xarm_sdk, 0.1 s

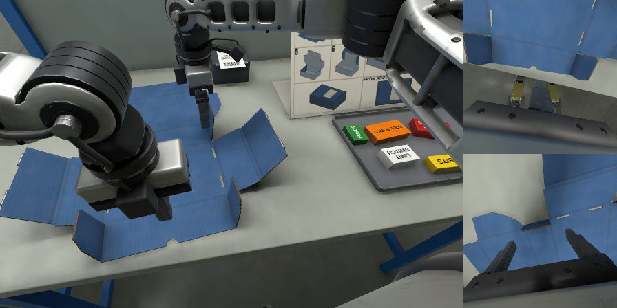R 547 -91 92, 0 0 -100, -100 9 0, 100. L 290 24 122, -1 -7 -100, -10 -99 7, 0. Base. Head -18 50. Camera 113 -23 436, 61 -20 -77, -31 -95 0
right.set_servo_cartesian([547.5, -91.3, 91.9, 179.7, -0.1, -95.1])
right.set_gripper_position(772)
left.set_servo_cartesian([289.9, 24.0, 121.9, 175.9, 0.2, -6.0])
left.set_gripper_position(0)
base.move(0.0, 0.0, 0.0)
head.move(-18.1, 49.9)

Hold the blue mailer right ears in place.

right.set_servo_cartesian([546.1, -92.0, 59.9, 180.1, 0.1, -95.5])
left.set_servo_cartesian([267.7, -31.0, 114.9, 176.9, 0.0, -6.0])
left.set_gripper_position(4)
base.move(-0.1, -0.1, 0.0)
